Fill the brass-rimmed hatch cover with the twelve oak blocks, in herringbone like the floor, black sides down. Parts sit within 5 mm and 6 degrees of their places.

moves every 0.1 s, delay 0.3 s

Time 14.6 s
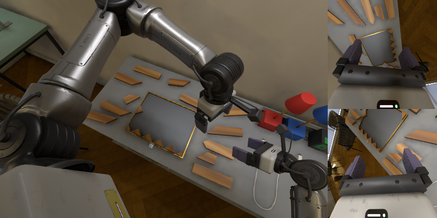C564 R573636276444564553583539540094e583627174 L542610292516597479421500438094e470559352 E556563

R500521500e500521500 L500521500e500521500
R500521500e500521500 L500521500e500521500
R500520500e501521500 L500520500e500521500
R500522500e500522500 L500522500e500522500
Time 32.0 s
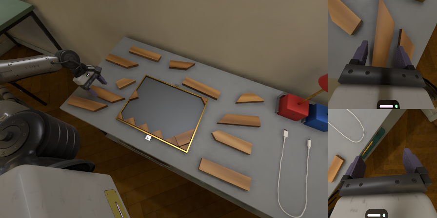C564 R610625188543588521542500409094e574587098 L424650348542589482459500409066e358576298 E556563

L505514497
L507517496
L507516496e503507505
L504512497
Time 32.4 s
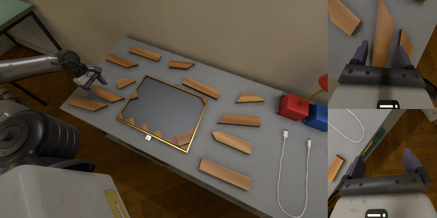C564 R610625188543588521542500409094e574587098 L424651348541589482459500409066e358576298 E556563

L502507498
hold
hold
hold
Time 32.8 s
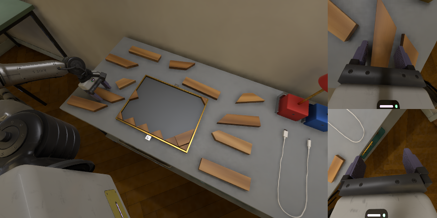C564 R610625188543588521542500409094e574587098 L427657346541589482459500409066e359579300 E556563

L500500500
hold
hold
L500500500500500500474
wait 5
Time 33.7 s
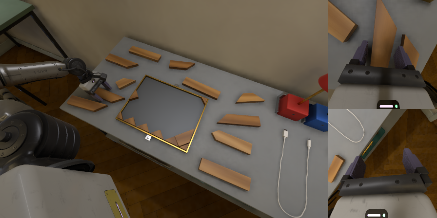C564 R610625188543588521542500409094e574587098 L427658346541589482459500409066e359579301 E556563

hold
hold
L500493500
L500480500
L508469497500498500500
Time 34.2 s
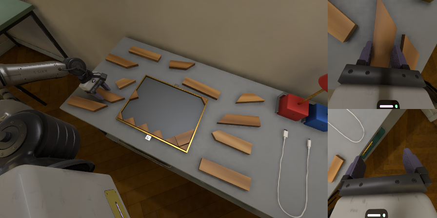C564 R610625188543588521542500409094e574587098 L427658346541589482459500409048e359579301 E556563

L522464491500495500500e498491496
L537472486500492500500e501495503
L549486482500489500500e507499515
L556497482500488500500e512499527
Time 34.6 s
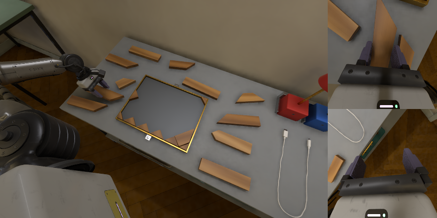C564 R610625188543588521542500409094e574587098 L428651345542589482460500408048e358576299 E556563

L558499485500487499500e520502536
L559499488500487499500e527503543
L561500490500487500500e535504550
L564499489500486500500e544499556
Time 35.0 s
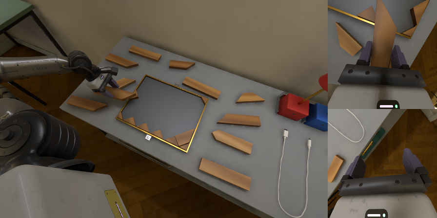C564 R610624188543588521542500409094e574587099 L446644339543590489474500404048e361574304 E556563

L566499487500486499500e558491561
L568500482500487499500
L570501476499487500500
L570500472500486500500
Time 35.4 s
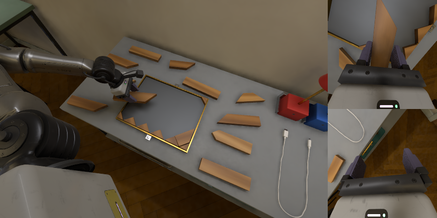C564 R610625188544588521542500409094e574587099 L471644334544590497492501400048e375575325 E556563

L568500467500486500500
L561499461500487499500
L551499455499487499500
L536504456499488500500
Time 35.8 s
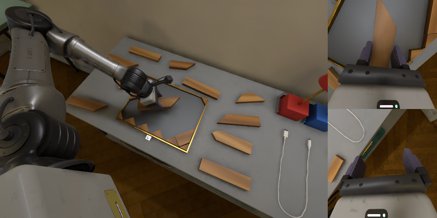C564 R610625188544588521542500409094e574587098 L500644325544589505511501401048e409571349 E556563

L521511464500491500500
L509514478500494500500
L502512491e514509498
L499507499e504503499
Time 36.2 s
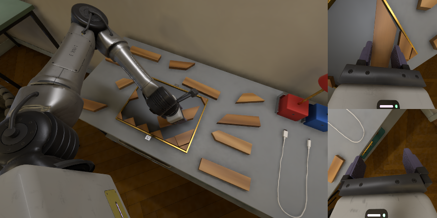C564 R611625188544588521542500409094e574587098 L521645308543589513528500404048e446576356 E556563

L499503501e501499500
hold
hold
hold
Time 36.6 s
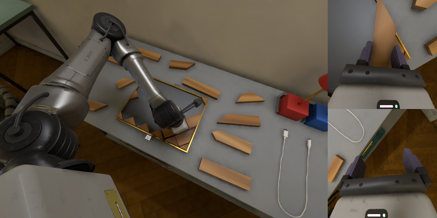C564 R610625188543588521542500409094e574587098 L524649302542589515533500406048e455581355 E556563

hold
L500503500
L500507500500500499500
L500509499
L500508499
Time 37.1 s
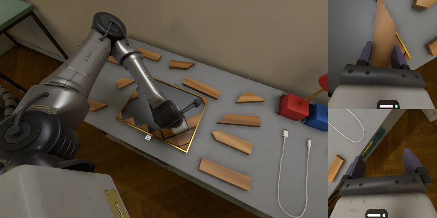C564 R610624188543588521542500409094e574587098 L524649302542589515533500406048e455580355 E556563

L500505499
L499503498
L499502498
L499502498
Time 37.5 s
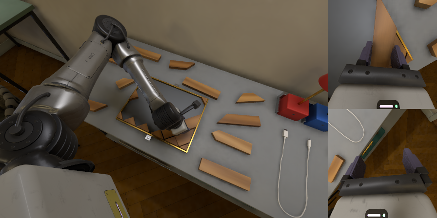C564 R610624188543588521542500409094e574587098 L524653302543589515533500406048e455583354 E556563

L500503499
L500504500
hold
L500501500
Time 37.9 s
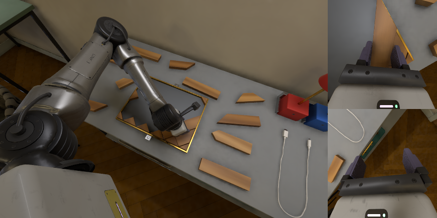C564 R610624188543588521542500409094e574587098 L524654301543589515533500406048e456584354 E556563

hold
hold
hold
L500501500500500500518
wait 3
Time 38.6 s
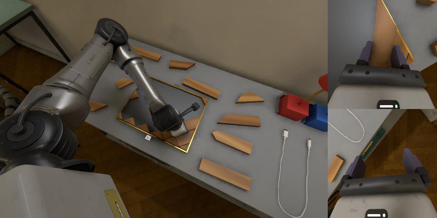C564 R610625188543588521542500409094e574587098 L524655301543589515533500406048e456585354 E556563

hold
hold
L500495499
L500483499
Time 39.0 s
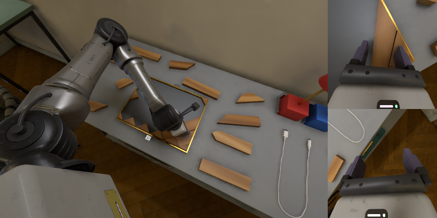C564 R610625188543588521542501409094e574587098 L523655302543589515533500406066e455585354 E556563

L507470503501501500500e503480502
L518462510501502500500e505471503
L533466516500503499500e510472501
L545479522500504498500
